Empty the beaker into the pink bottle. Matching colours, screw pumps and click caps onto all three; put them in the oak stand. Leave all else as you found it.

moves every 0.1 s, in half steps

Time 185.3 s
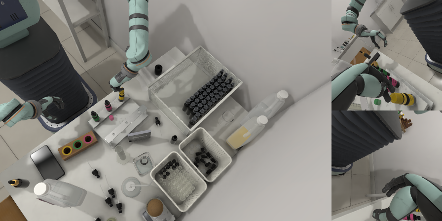C566 R413704335529595488519506598038t513514605i520564606m505565605e332645292 L472697361500600500582500558000t512445596i518463601m504473596e482630440

L497482500t502494498i500504497m499496502
L497484503t500500502i502501498m500493504
L499488501t499507505i503498499m500490505
Lt497515507i502494502m499489506
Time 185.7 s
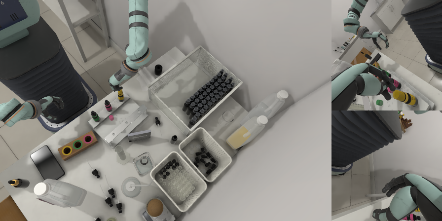C566 R413704335530595488519507598038t513514605i520564606m505565605e332645292 L472694361500600499582500558000t514445598i520462601m505470598e482628441

L497496500t498515506
Lt499511504
Li500498500m500497501
hold
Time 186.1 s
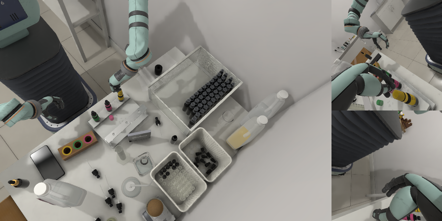C566 R413704335530595488519506598038t513514605i520564606m505565605e332645292 L472694360500600499582500558000t513454602i522458602m503462602e482628441

Li500499500
hold
Lm501498501
hold
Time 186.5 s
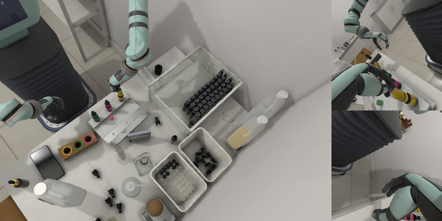C566 R413704335529595488519506598038t513514605i520564606m505565605e332645292 L472694360500600499582500558000t513454602i522457602m504462601e482628441

hold
Lt497507502i501499500
hold
Li501499501
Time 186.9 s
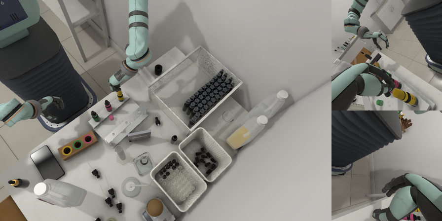C566 R413704335529595488519506598038t513514605i520564606m505565605e332645292 L472694360500600500582500558000t514454602i522457602m504462601e482628441

Lt496507502
hold
hold
Li501498500
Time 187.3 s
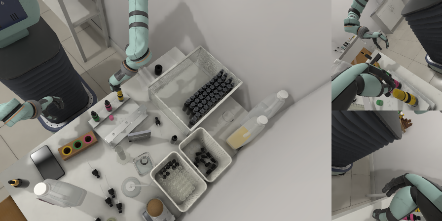C566 R413704335529595488519506598038t513514605i520564606m505565605e332645292 L472694360500600500582500558000t514455602i523457603m504462601e482628441

hold
L497492500t495508503i501499500m500497502
L497480497500498500500t495517504i503492502m500489503
L498480482501494499500t495529504i502480502m500481502
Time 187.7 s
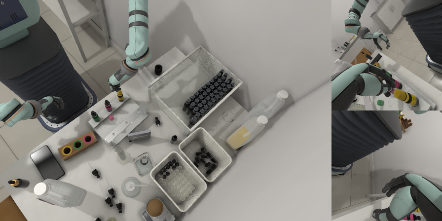C566 R413704335529595488519506598038t513514605i520564606m505565605e332645292 L472693360500600500582500558000t514455603i523457602m504462601e482627441

L499500450503486500500t495532503i502478501m500477502e498522455
L498526425503478500500t498523500i500484500m500480501
L490550421500476500500i499492500
L477560430497476500500t501505499i498497501m501494501
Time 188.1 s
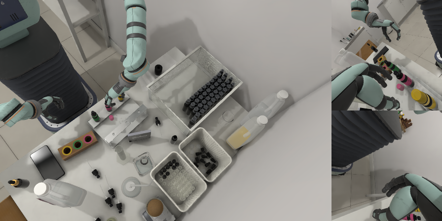C566 R413704335529595488519507598038t513514605i520564606m505565605e332645292 L472696348500600502574499567036t509485606i525435604m504438603e481633429

L456558447496480499500t501502499i497499501
L450552466497484497500t502500499m501499501
L468542485i498501500
L487530496i498501500
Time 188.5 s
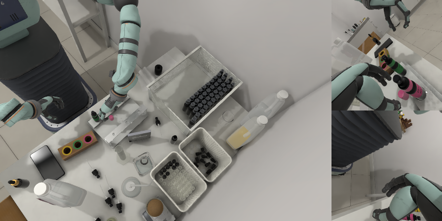C566 R413704335530595488519506598038t513514605i520564606m505565605e332645292 L464709338500600500564499577041t511488605i522433605m505434604e479639422

L497514500
L499502501
Lt501500500m500500501
hold
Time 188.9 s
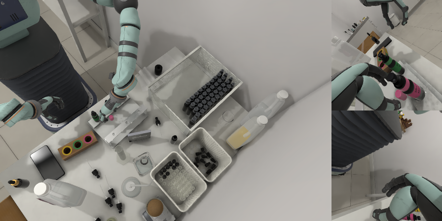C566 R413704335529595488519506598038t513514605i520564606m505565605e332645292 L464712338500600500564500577041t512488605i521434605m505434605e478641422

hold
hold
L500498503
hold
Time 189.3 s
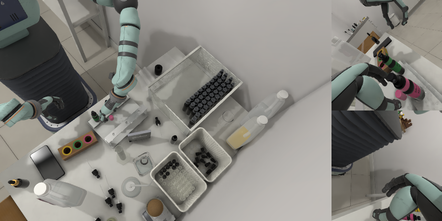C566 R413704335530595488519506598038t513514605i520564606m505565605e332645292 L464712338500600500564500577041t512488605i521434605m505434606e478641422

hold
L497504503t500498500i499501501m500502500
L497514503t500495500i499505501m500506500
L499524501e494516489
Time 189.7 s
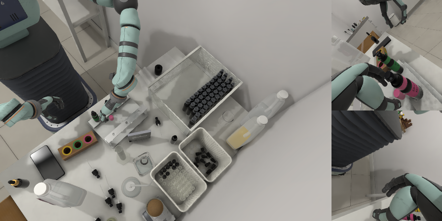C566 R413704335530595488519506598038t513514605i520564606m505565605e332645292 L464714338500600500564500577038t512486605i520435606m505436606e478642422

L499528501t500495500i500506500m500506500e494518486
L497524500t500495500i500507500m500506500
L499520501t500495500i500506500m500506500
Lt500495500i500506500m500506500
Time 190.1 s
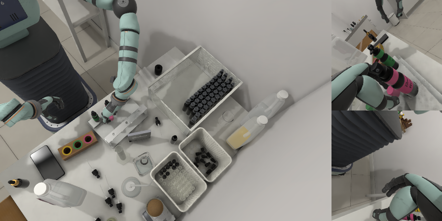C566 R413704335529595488519506598038t513514605i520564606m505565605e332645292 L464719338500600500564500577026t513481605i520442606m505443606e477645420

L497500503t500495500i500507500m500506500
Lt500495500i500507500m500506500
Lt500494500i500507500m500506500
Lt500499499i500504499m500506499
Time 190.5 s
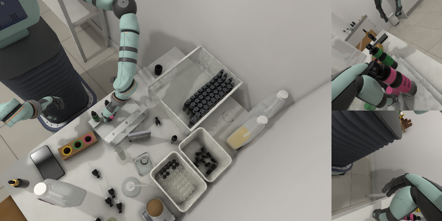C566 R413704335530595488519506598038t513514605i520564606m505565605e332645292 L464720338500600500564500577014t513476605i520450606m505450606e477645420

Lt500495499m500502499
Lt501490497i499504498m500502498
Lt502485496i499505498m500503498
L499494501i499506498m500504498
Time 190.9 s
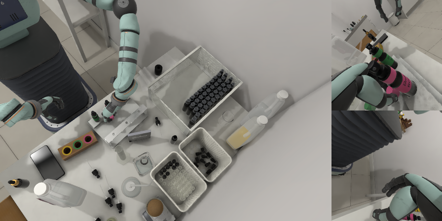C566 R413704335530595488519506598038t513514605i520564606m505565605e332645292 L464720338500600500564500577012t512475605i520450606m506451605e477645420

L499482501i499507498m499505498
L497464500t501488497
L497442503
L497420506
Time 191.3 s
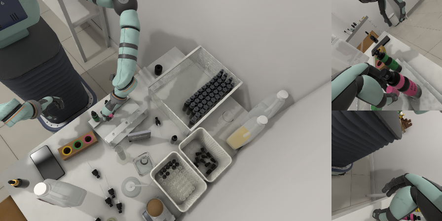C566 R413704335530595488519506598038t513514605i520564606m505565605e332645292 L464713338501600500564500577011t513474605i521450606m505451605e478641422

L495406512e507442517
L494404522e507442522
L488416537e508450539
L483438549e506458544
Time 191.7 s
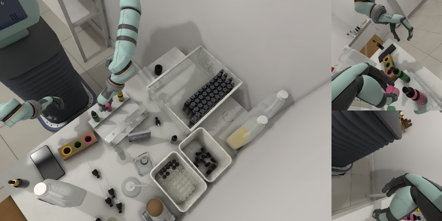C566 R413704335530595488519506598038t513514605i520564606m505565605e332645292 L463696341501600500564500577011t512474605i521450606m505451605e480628429

L486474536
L492504517
L496510507
Li498508497
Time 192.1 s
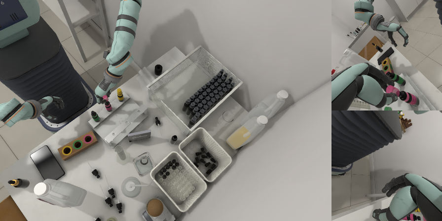C566 R413704335529595488519506598038t513514605i520564606m505565605e332645292 L461692348500600500564500577011t512474605i521450606m505451605e481626433

L499498501
hold
L499498501
L497504500500500503500
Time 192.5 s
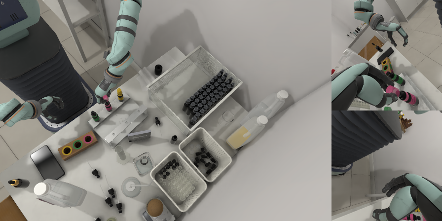C566 R413704335530595488519506598038t513514605i520564606m505565605e332645292 L461692348500600500564500577011t512474605i520451606m505451605e481626433

L499508499499500504500
L499510499
L497510500
L497510500
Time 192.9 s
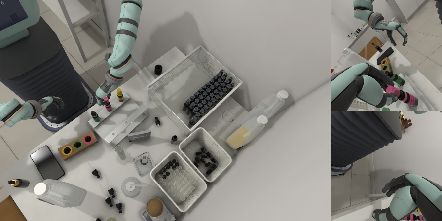C566 R413704335529595488519506598038t513514605i520564606m505565605e332645292 L461695347498600500564501576011t512475605i520451606m505451605e481628433

L499510501
L499510501
L499510501
L499510501
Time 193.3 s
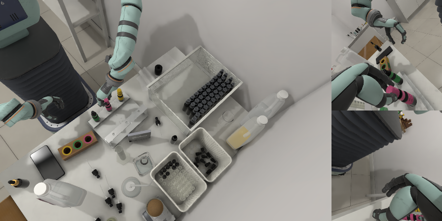C566 R413704335530595488519506598038t513514605i520564606m505565605e332645292 L461698347498600500564501577011t512475605i520451606m505451605e481630433

L497508503
hold
hold
L499498501
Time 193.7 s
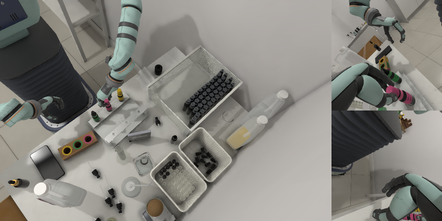C566 R413704335530595488519506598038t513514605i520564606m505565605e332645292 L461699347498600500564501577011t512475605i520451606m505451605e481631432

Lt503488496
hold
hold
Lt501494499i499504499m500502499
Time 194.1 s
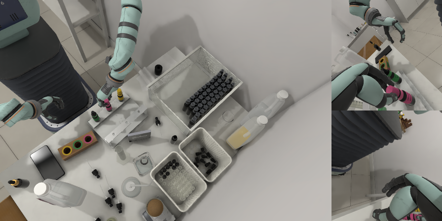C566 R413704335530595488519506598038t513514605i520564606m505565605e332645292 L461699347498600500564501577011t513475604i520450606m505452605e481631432

Lt499500500i500501500m500499500
Lt499501500i500499500
Lt499501500i500498500m500498500
Lt500502500i500498500m500498500
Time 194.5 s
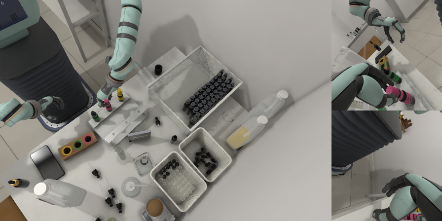C566 R413704335530595488519506598038t513514605i520564606m505565605e332645292 L461699347498600500564501577014t512477605i520449606m505450605e481631432

Lt500502500i500497500m500497500
Lt500506500i500492500m500492500
Lt500503500i500493500
hold
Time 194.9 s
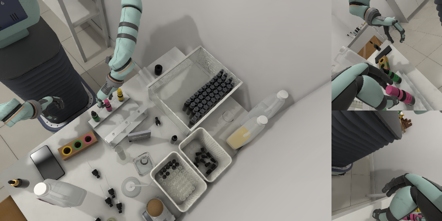C566 R413704335530595488519506598038t513514605i520564606m505565605e332645292 L461699347498600500564501577023t512480605i520444606m505445605e481631432

hold
Lm501499500
hold
hold
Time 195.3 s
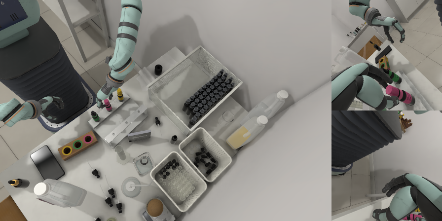C566 R413704335530595488519506598038t513514605i520564606m505565605e332645292 L461699347498600500564501577027t512481605i521441606m505441605e481631432

hold
L497492500
L497482500
L499474501501500499500
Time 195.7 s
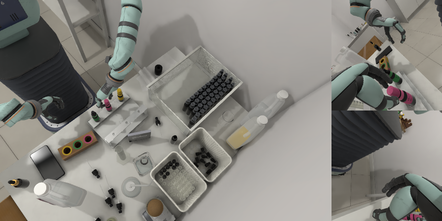C566 R413704335529595488519506598038t513514605i520564606m505565605e332645292 L461698347498600500564501577027t512481605i521441606m506441605e481630433

L497470503
L496476502500500497500
hold
L499496501
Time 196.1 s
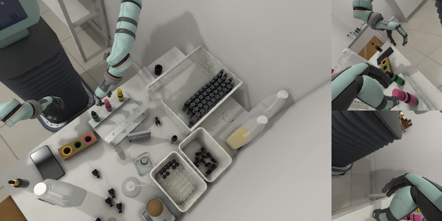C566 R413704335530595488519506598038t513514605i520564606m505565605e332645292 L460694347500600500564500576027t512481605i521441606m506441605e481627433

hold
hold
Lt501493500i499508500m500505500
L499496501
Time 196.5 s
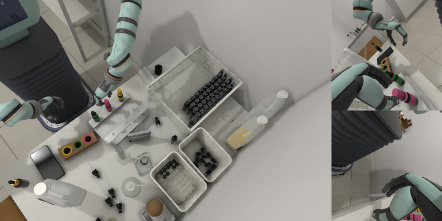C566 R413704335529595488519506598038t513514605i520564606m505565605e332645292 L460694347500600500564500577025t512479605i520442606m506442605e481627433

Li500508499m500505500
Lt500494500i500508499m500506500
Lt500495500i500507500m500505500
Lt500495500m500506500
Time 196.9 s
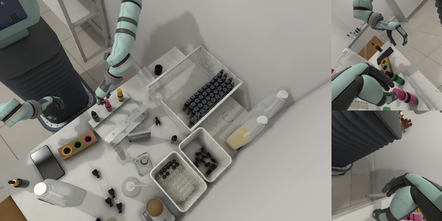C566 R413704335530595488519506598038t513514605i520564606m505565605e332645292 L461694347500600500564500577008t513472605i520452606m506449606e481627433

Lt500494500i500506500m500506500
Lt500494500m500506500
Lt500494499m500506499
Lt501488495i498507497m499506497
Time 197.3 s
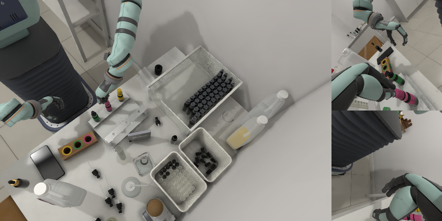C566 R413704335530595488519506598038t513514605i520564606m505565605e332645292 L461694347500600500564500577000t513466605i520457606m506456606e481627433

Lt503475488i496513494m498512493
Lt504469482i495516492m498514491
L497498500t503478489i497511495m498510495
L497500500t501488494i498507497m498504498
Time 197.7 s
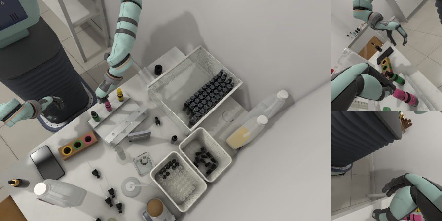C566 R413704335530595488519506598038t513514605i520564606m505565605e332645292 L461694347500600500564500577000t513461603i520459605m506459604e481627433

L499502501t500496498i499502499m498501500
L499502501t499502500i499498501m498498501
L499504501t500500499i499500500m500499501
L499510501t500499499
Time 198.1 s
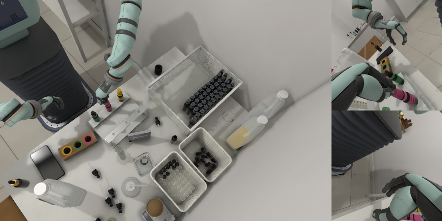C566 R413704335530595488519506598038t513514605i520564606m505565605e332645292 L461695347500600500564500576000t513463603i521457606m504458605e481628433

L499512501i499502499
L499516501
L500522503
L503524503t501490496i499504498m500503498
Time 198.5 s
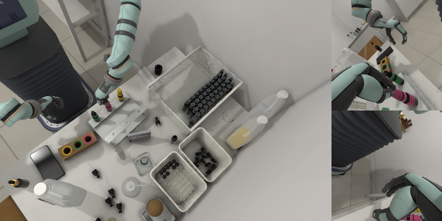C566 R413704335530595488519507598038t513514605i520564606m505565605e332645292 L460696347500600499564501577000t513464603i520459605m505459605e481629432

L503528503t503474486i496512494m499511493e500508492
Lt507461473i494518489m498518487e500508492
L506528505t508462472i494518489m498518487
Li495518489
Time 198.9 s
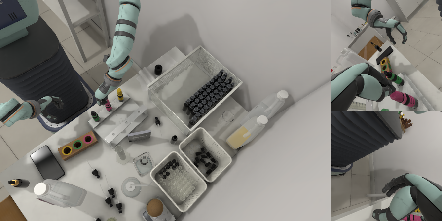C566 R412704335530595488519506598038t513514605i520564606m505565605e332645292 L460696347500600499564501577000t512458602i519462603m505460604e481629432

L506522505
L505516507i494516490
L505508507m498518487
L503502506
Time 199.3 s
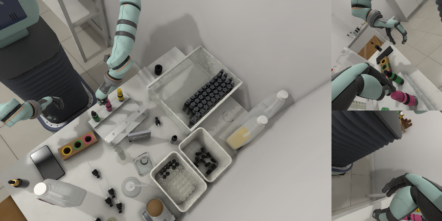C566 R413704335530595488519506598038t513514605i520564606m505565605e332645292 L460696347500600500564500577000t513457602i519463603m505460603e481629432

L500496506t507466473
L499492504
L497488503i494516490
L497484503
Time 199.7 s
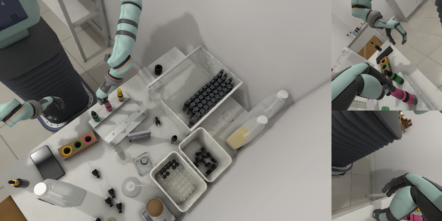C566 R413704335530595488519506598038t513514605i520564606m505565605e332645292 L461695347500600500564500577000t513456601i519462603m505460603e481628433

L497486503t507468474
L497492500i494517490
hold
Lt505474481i495515492m499514491
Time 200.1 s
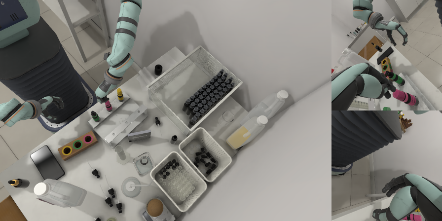C566 R413704335530595488519506598038t513514605i520564606m505565605e332645292 L461694347500600500564500577000t513450598i519462604m504468598e481627433

Lt503485490i497511494m499503499
Lt501494497i498507496m500497503
Lt500501502i500504497m500494504
Lt498508505i501501498m499491504
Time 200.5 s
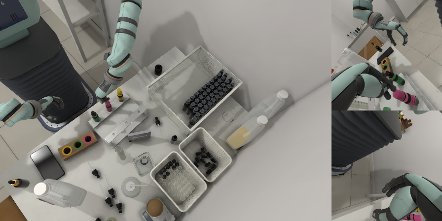C566 R413704335530595488519506598038t513514605i520564606m505565605e332645292 L461694347500600500564500576000t513448598i520462603m504468599e481627433

R501496499t500499500i500501500m500501500 L499492501t498511506i501497500m499491504
R511492491501502499500 L499480504t498518507i502492501m500485504
R523488480501504496500 L502472513498498496500t498527506i502480502m500478504
R541482464503506494500 L512476540492492490500t498529504i502477501m500477503
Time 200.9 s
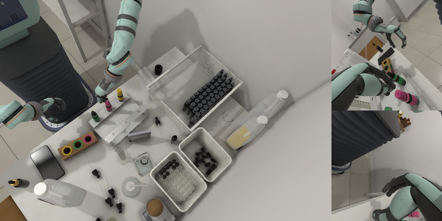C566 R416703333531594488520505598039t513513605i520565606m505566605e333645292 L461691348501600499564500577000t513458604i522455603m504455603e481625435

R556476453504510493500 L522480568488488484500i502481500m500479501
R568470451502512491500 L528482585485486481500t499516500i500489500m501489500e495470598
R578472455500514492500 L530482589485486481500t500509499i498495500e487470601
R586478467500516492500 L527484584486488479500i497498501m501498501
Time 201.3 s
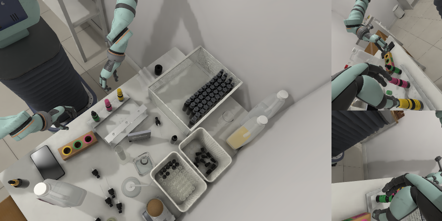C566 R431698322534593488528502596040t513513605i520565606m505566605e340646294 L468687365515598489556501583037t511484606i523435604m504435604e480618456

R592486481497518492500 L521486573489488482500
R592504500495518490500 L514490553492492488500
R593520514494518489500e574512537 L509492532495496493500t501500499m500501500
R585536525495518488500 L502496513
